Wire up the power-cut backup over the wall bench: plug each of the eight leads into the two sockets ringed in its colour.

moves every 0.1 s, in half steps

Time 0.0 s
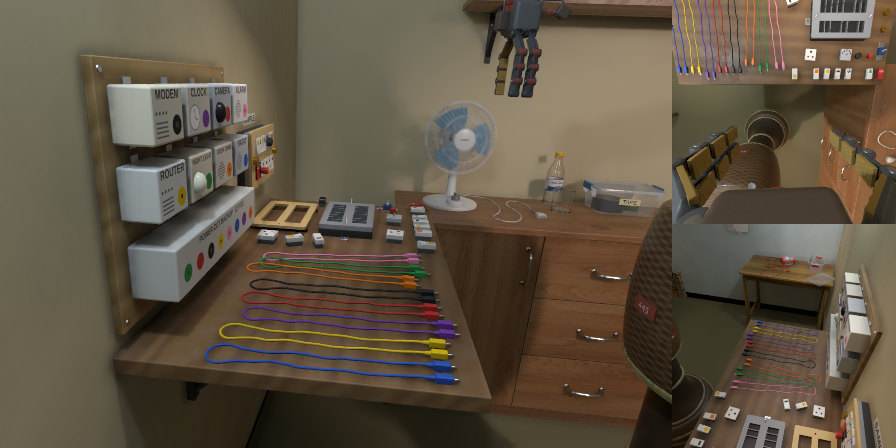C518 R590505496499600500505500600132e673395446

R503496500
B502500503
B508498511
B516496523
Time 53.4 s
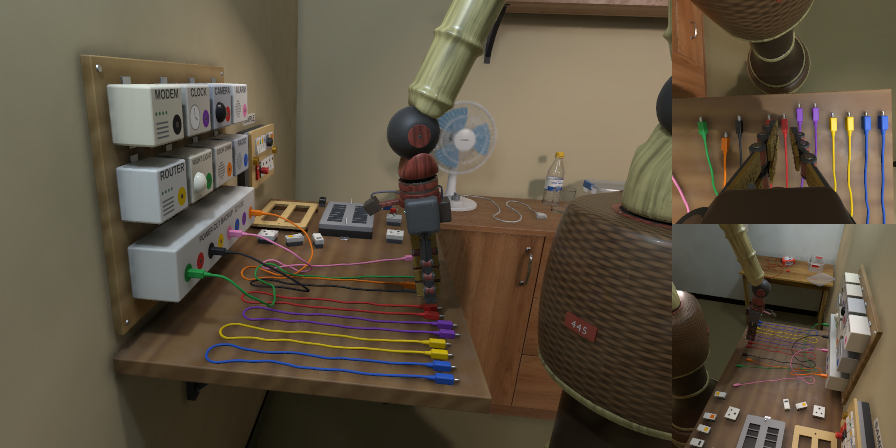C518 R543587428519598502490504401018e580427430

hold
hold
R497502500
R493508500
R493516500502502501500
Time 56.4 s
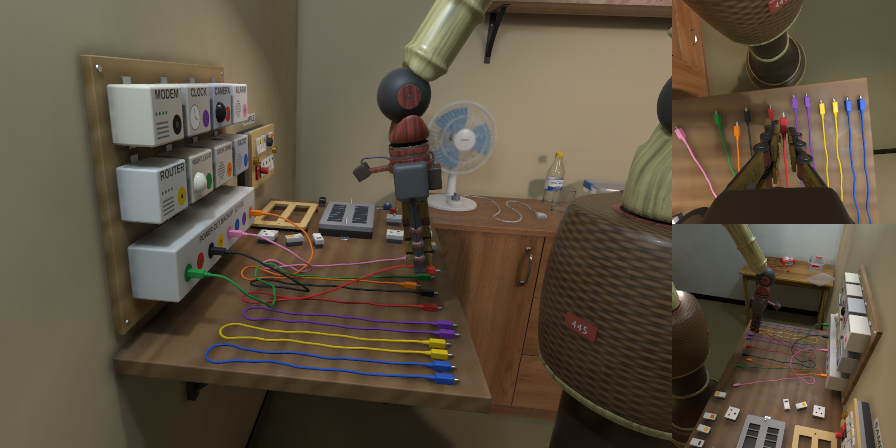C518 R536570428519598501481505402011e587419431

R439400492498568499500
R439424492498580499500
R442440491497586500500
R446456489499588502500
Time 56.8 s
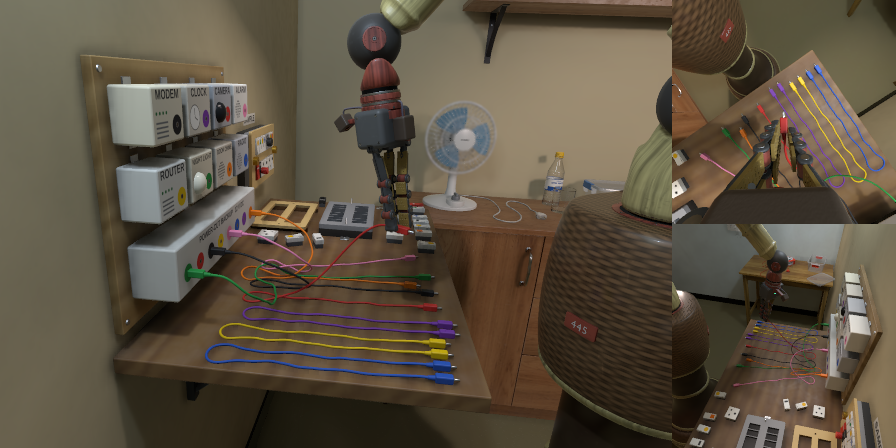C518 R524553426517598490433504426011e590414434

R447466490499590502500
R450476490499590502500
R451482488500588503500
R451488488500588503500
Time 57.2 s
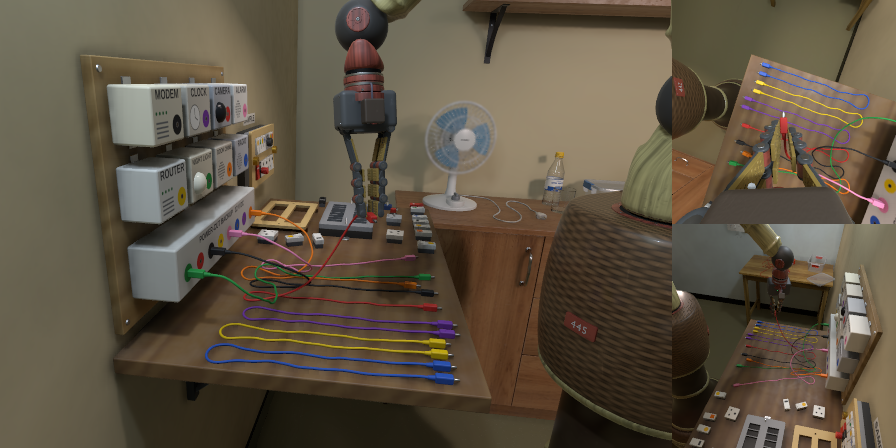C518 R512548424507598482402503480011e589414436

R451494488500588503500
R451500488500588503500
R451504488500588503500
R451510488500590503500
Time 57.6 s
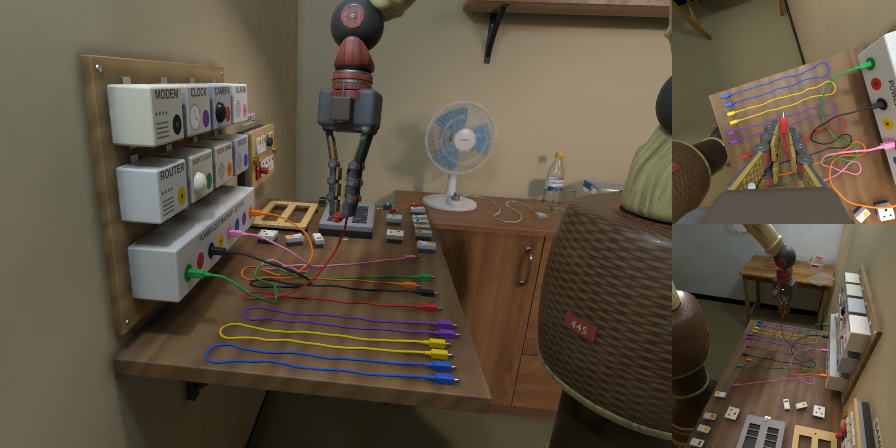C518 R502548422494598481409503542011e588415435

R451514488502590504500
R448518489503588502500
R444524488503588502500
R437532488500588503500
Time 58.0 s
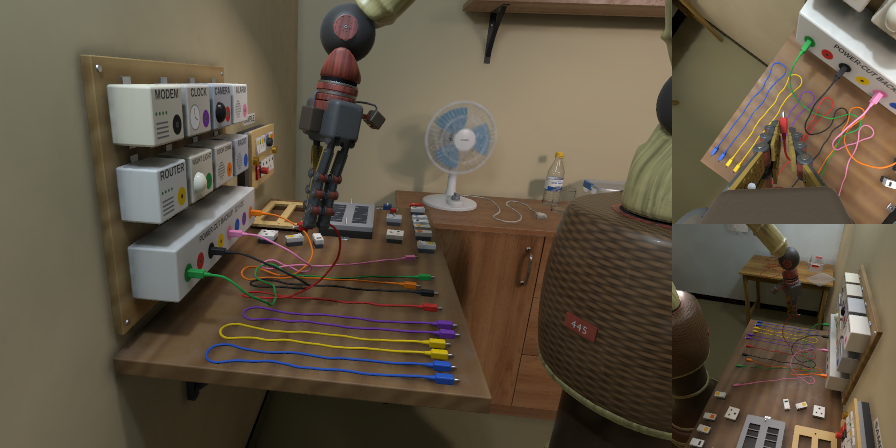C518 R490553420484598490452501588011e583418431

R430540487500584503500
R420548490503574502500
R413554492503558502500
R415548496500534503500
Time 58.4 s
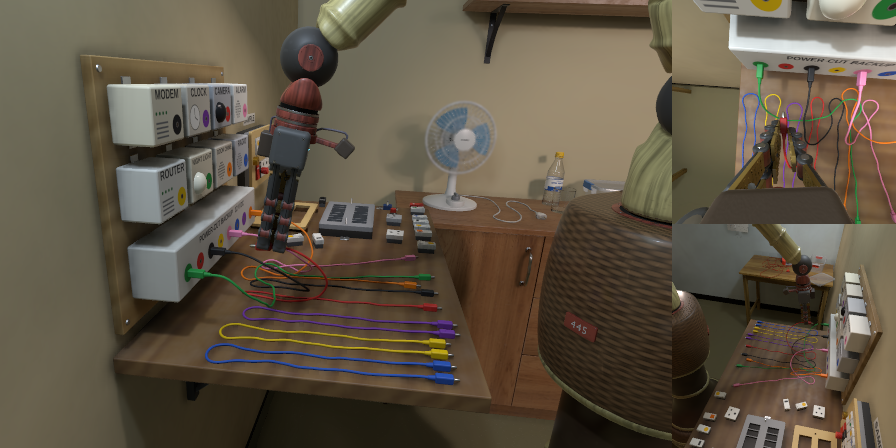C518 R474563417481598501503500600011e569430426

R426538502500514503500
R446522505
R465510504
R486500502
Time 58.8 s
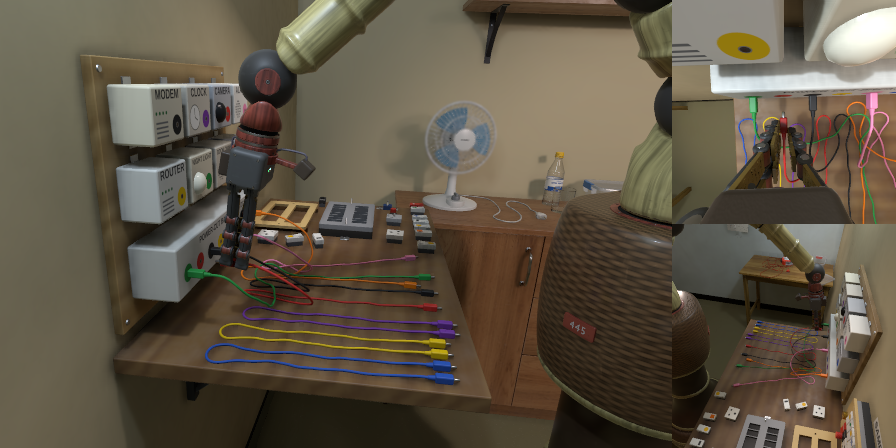C518 R461569417481598502509500600011e560440426

R497498500
hold
hold
hold
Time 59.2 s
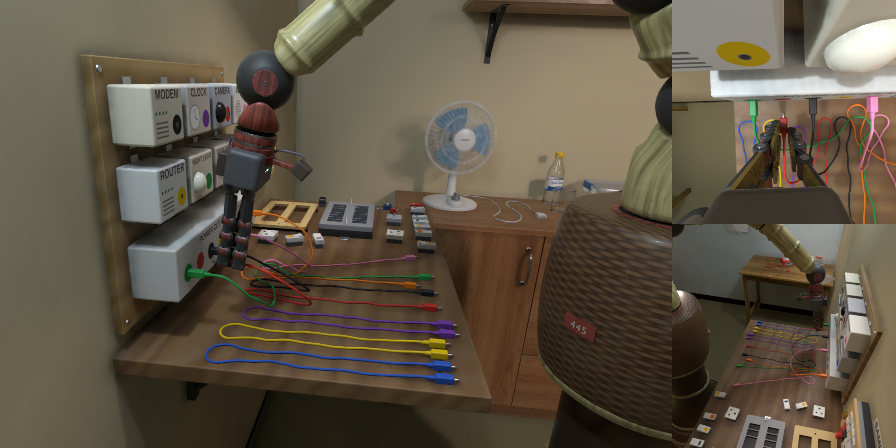C518 R460569418480598502509500600011e559440426

R489496502499498502500
R478496503
R475498504
R479498502
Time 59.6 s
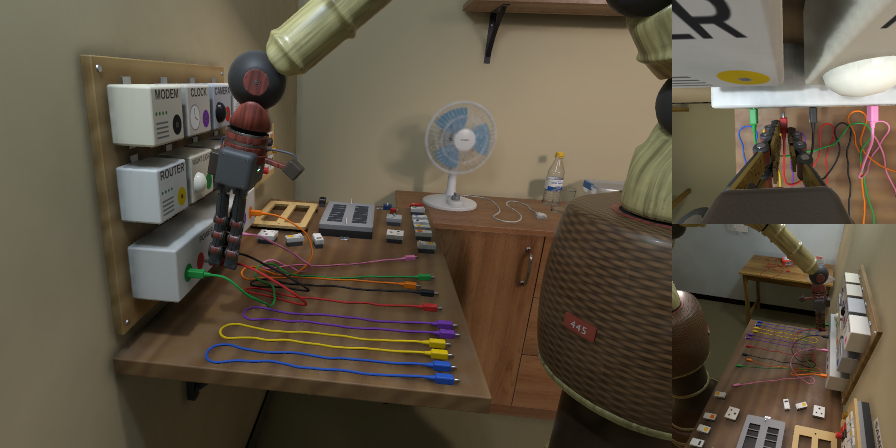C518 R456570418480598501508500600011e557443426

R482496501499500504500
R482494501501500506500
R479494502501500506500
R473492502501500506500
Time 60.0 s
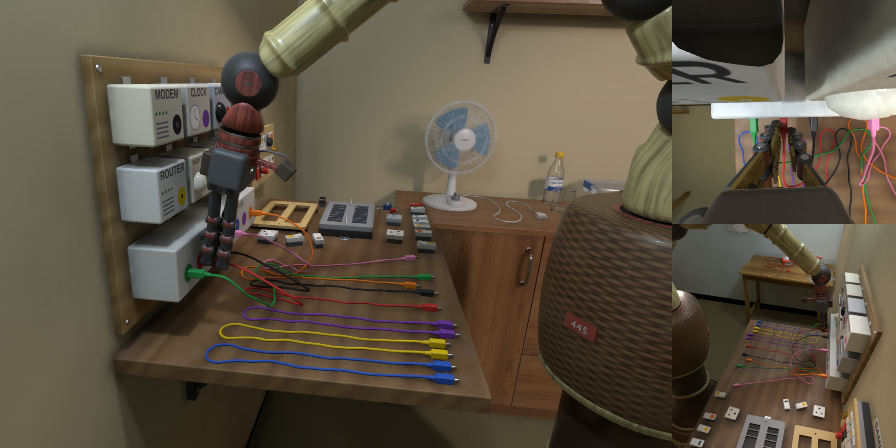C518 R453570418479598502508500600011e556445426

R473492502500500507500
R469492502
R468492503
R469494502
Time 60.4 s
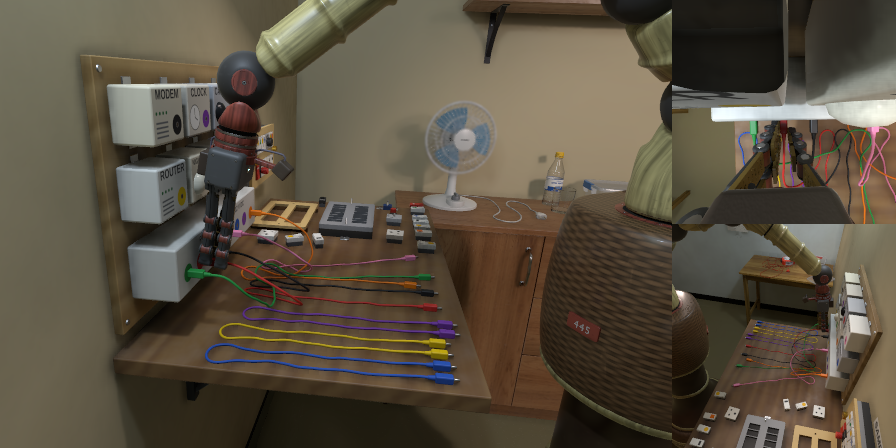C518 R453570418480598502508500600011e554447426

R482494501500500507500
R494494501499500504500
R500496500499502502500
R506496499
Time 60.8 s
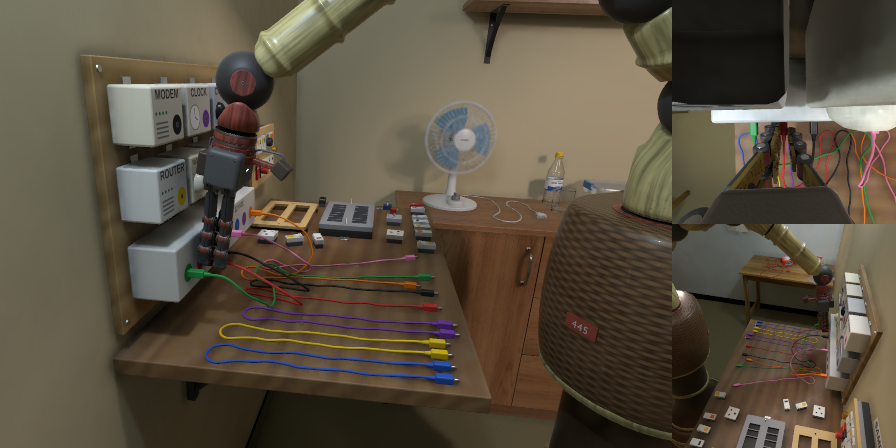C518 R452570418480598502508500600011e555446426

R506496499499500502500
hold
hold
R506496499500500500510
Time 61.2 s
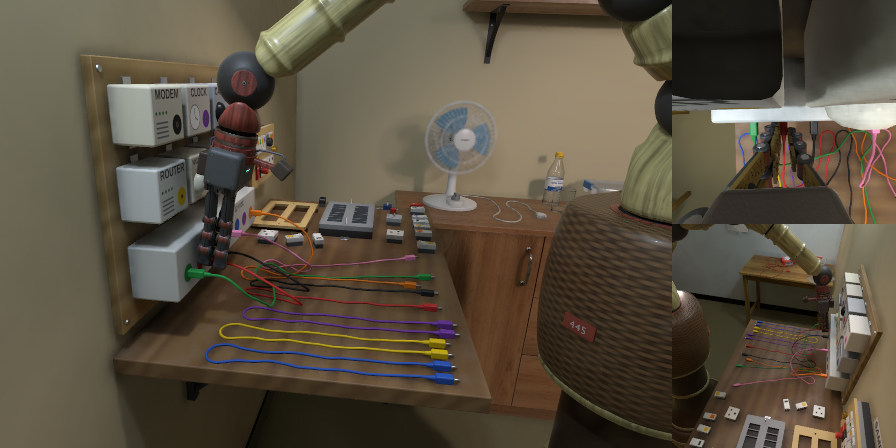C518 R452570418479598501508500600011e555445426

R506496499500500500507
hold
hold
hold
hold
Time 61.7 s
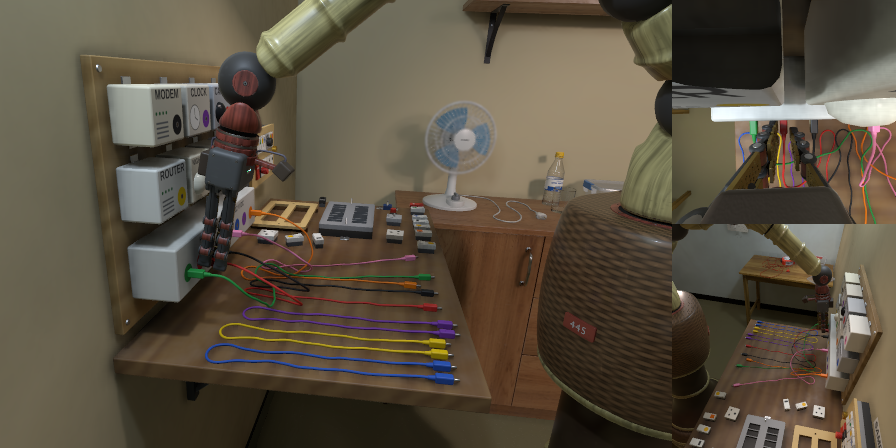C518 R453570418479598501508501600018e556445426

hold
Re482506497
hold
hold
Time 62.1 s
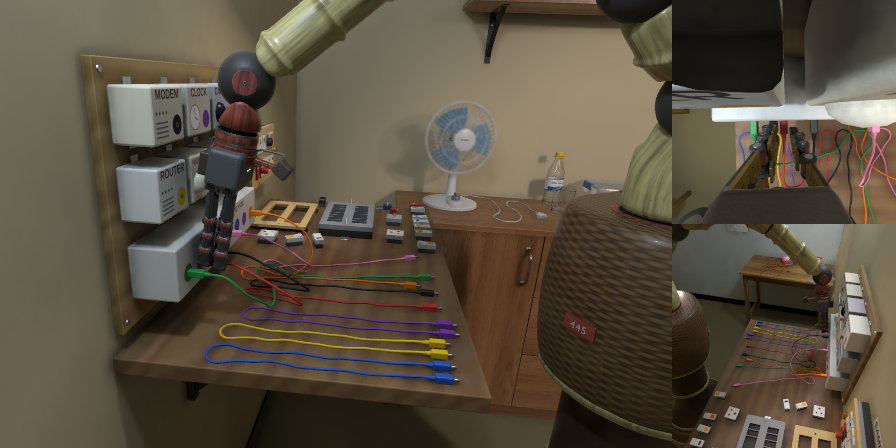C518 R453570418479598501508501600018e555444426

hold
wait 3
R504496501
hold
hold
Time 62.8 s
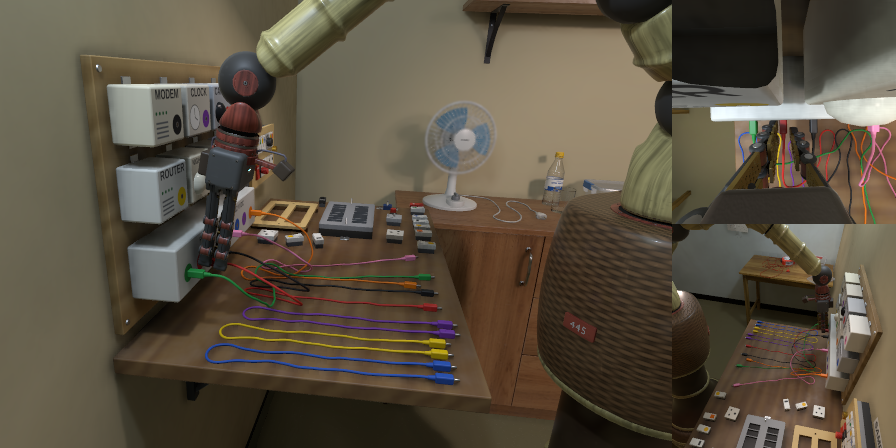C518 R453570419479598501508501600018e555444426

hold
R510478497
R515458496500498500500
R534438495500484500500
R551436496500466500500
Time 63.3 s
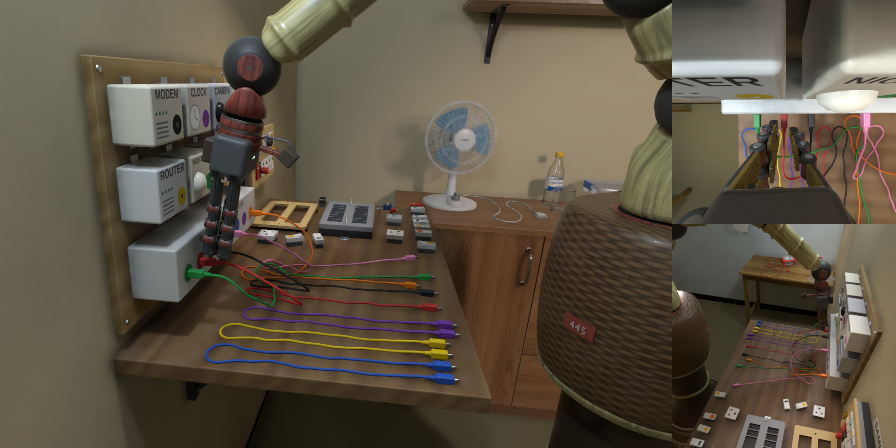C518 R456563418479598500504501600018e559438427

R564446495500444500500
R568462493500426497500
R569480494500418497500
R568488496500414497500
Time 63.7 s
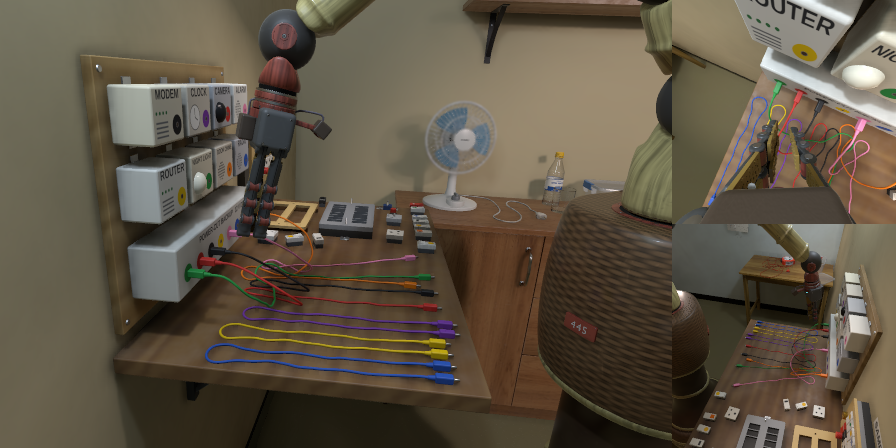C518 R469555417481598491458500591018e569428429

R571494498500414497500
R572496497498414496500
R574500498500414497500
R574504501500414497500
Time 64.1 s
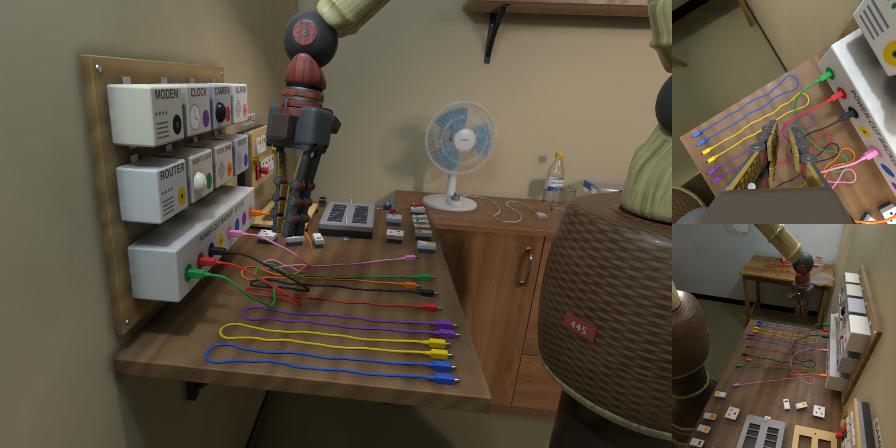C518 R483555417491598482413501550018e574424432

R577508500500416497500
R577510500498416499500
R580514500500416497500
R579516502501416498500
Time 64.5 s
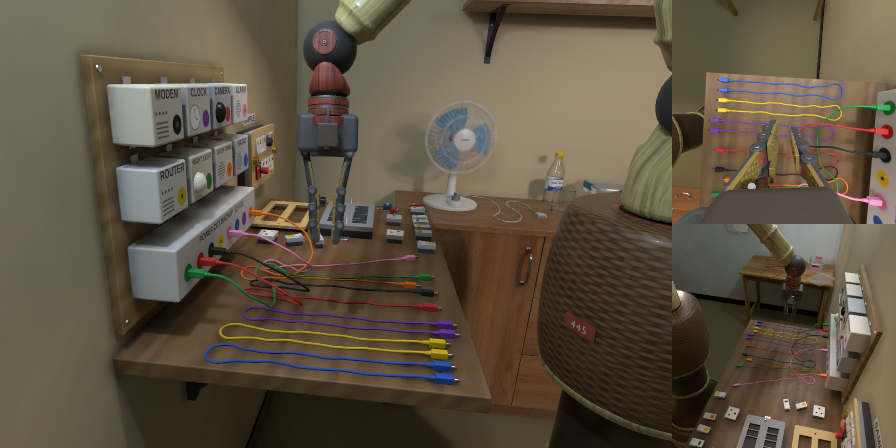C518 R499558417503598480400501492018e577422433

R582520504501416498500
R584524505500416500500
R585528506501418498500
R587532508501418498500
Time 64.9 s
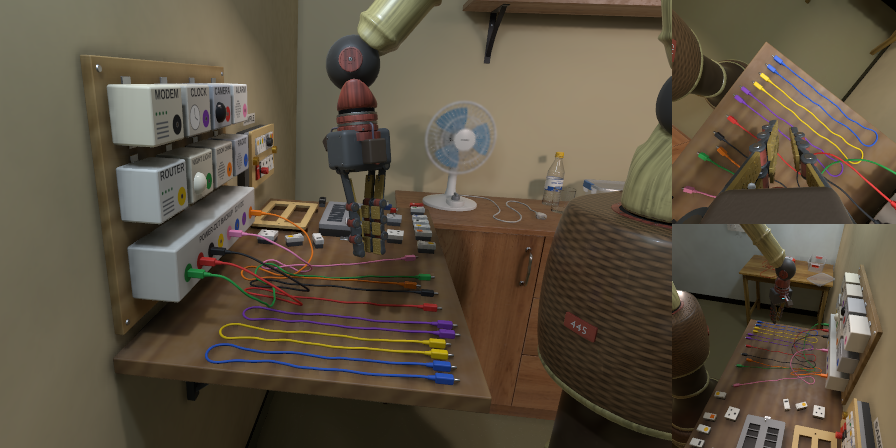C518 R516563418513598486422502437018e581421431

R588538509501420498500
R591544508500424500500
R590552510500430500500
R587558510500438500500
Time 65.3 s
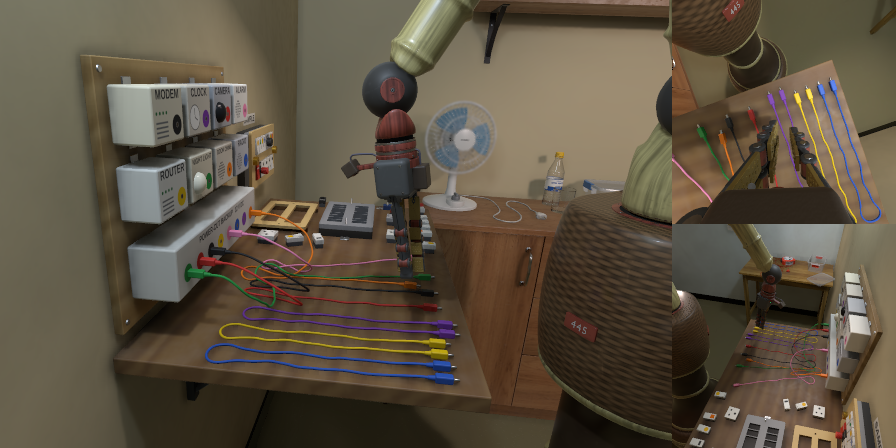C518 R531571419518598495461502408018e584421429

R575558506501456498500
R559552504501474498500
R540542503500488500500
R526528502
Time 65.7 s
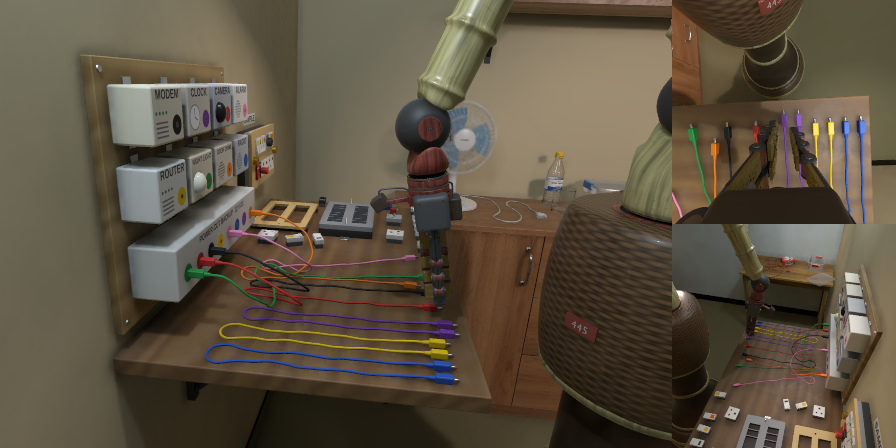C518 R546585421519598501489503401018e582424427

R513512500
R504502501500500500500
hold
hold
hold
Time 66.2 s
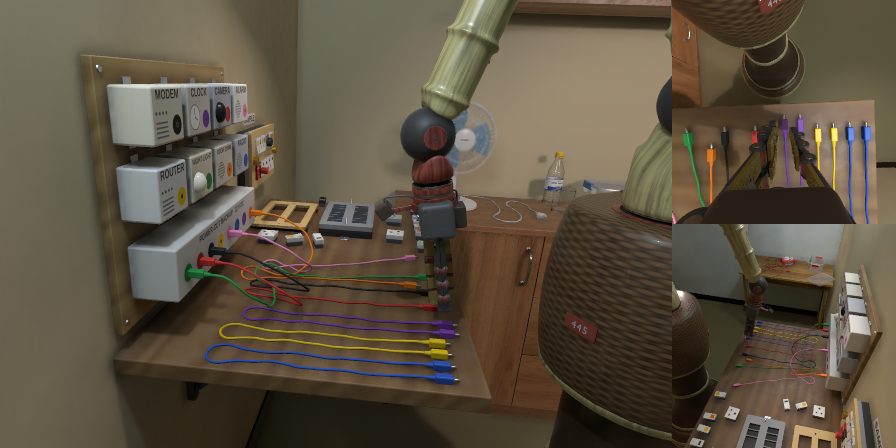C518 R548587421519598501489503401018e582425427

hold
hold
R500498500
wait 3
R497502500
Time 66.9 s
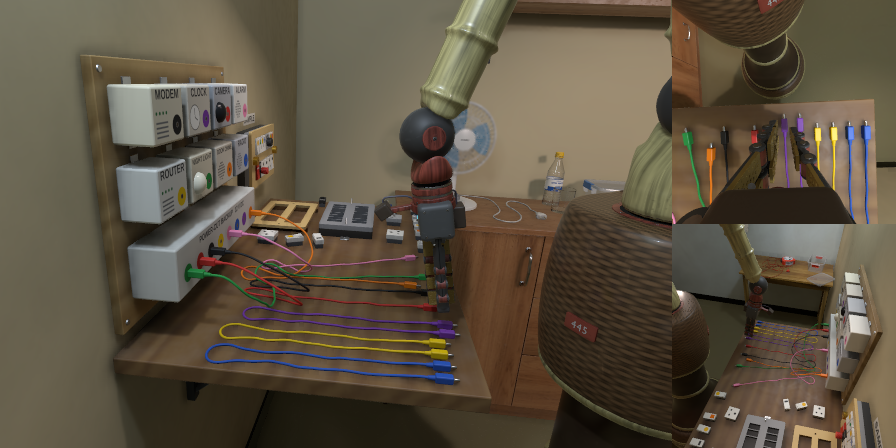C518 R547587421519598501489503401018e581426427

R494508501
R492516501
R494522501
R497526500
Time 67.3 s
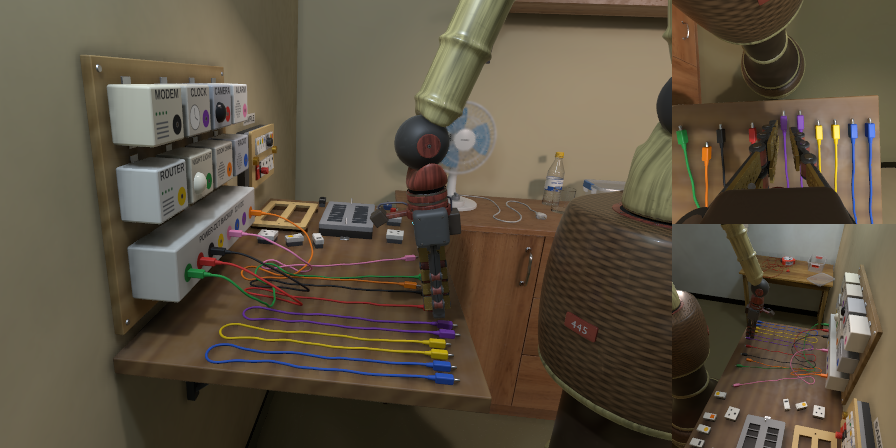C518 R546590421519598501489503401018e578429426

R502526501
R504522501
R504514501
R502508501
